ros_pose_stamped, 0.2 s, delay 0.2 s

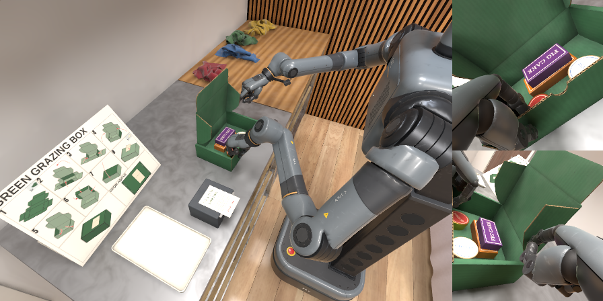R 563 -150 913, 20 22 -95, 65 70 30, 0, tips 35 77 94, 29 108 121, 6 40 65, -13 38 59. L 493 94 848, 0 1 -100, -100 2 0, 0, tips 17 -40 123, 24 -53 124, 6 -53 124, -14 -42 56. Base. Camera 258 657 1555, 30 -59 -75, -89 -45 -1
right_pose: {position: {x: 0.5633, y: -0.1495, z: 0.9127}, orientation: {x: 0.363, y: 0.920, z: 0.139, w: 0.056}}
right_gripper: {position: 0.0000}
right_thumb: {thumb_x: 0.0355, thumb_y: 0.0771, thumb_z: 0.0944}
right_index: {index_x: 0.0293, index_y: 0.1081, index_z: 0.1213}
right_middle: {middle_x: 0.0056, middle_y: 0.0400, middle_z: 0.0648}
right_ring: {ring_x: -0.0130, ring_y: 0.0378, ring_z: 0.0591}
left_pose: {position: {x: 0.4930, y: 0.0939, z: 0.8481}, orientation: {x: -0.700, y: 0.714, z: 0.003, w: 0.005}}
left_gripper: {position: 0.0000}
left_thumb: {thumb_x: 0.0172, thumb_y: -0.0396, thumb_z: 0.1226}
left_index: {index_x: 0.0240, index_y: -0.0527, index_z: 0.1237}
left_middle: {middle_x: 0.0056, middle_y: -0.0530, middle_z: 0.1237}
left_ring: {ring_x: -0.0135, ring_y: -0.0425, ring_z: 0.0561}
base: {forward: 0.0000, left: 0.0000, turn_left: 0.000}

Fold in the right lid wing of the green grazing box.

right_pose: {position: {x: 0.5638, y: -0.1160, z: 0.9188}, orientation: {x: 0.497, y: 0.858, z: 0.109, w: 0.066}}
right_thumb: {thumb_x: 0.0355, thumb_y: 0.0770, thumb_z: 0.0944}
right_index: {index_x: 0.0303, index_y: 0.1121, index_z: 0.1194}
right_middle: {middle_x: 0.0056, middle_y: 0.0400, middle_z: 0.0654}
right_ring: {ring_x: -0.0128, ring_y: 0.0378, ring_z: 0.0590}
left_pose: {position: {x: 0.4926, y: 0.0945, z: 0.8396}, orientation: {x: -0.701, y: 0.713, z: 0.006, w: 0.001}}
left_gripper: {position: 0.0001}
left_thumb: {thumb_x: 0.0247, thumb_y: -0.0699, thumb_z: 0.1069}
left_index: {index_x: 0.0230, index_y: -0.0410, index_z: 0.1186}
left_middle: {middle_x: 0.0056, middle_y: -0.0391, middle_z: 0.1166}
left_ring: {ring_x: -0.0134, ring_y: -0.0421, ring_z: 0.0563}
base: {forward: 0.0000, left: 0.0000, turn_left: 0.001}
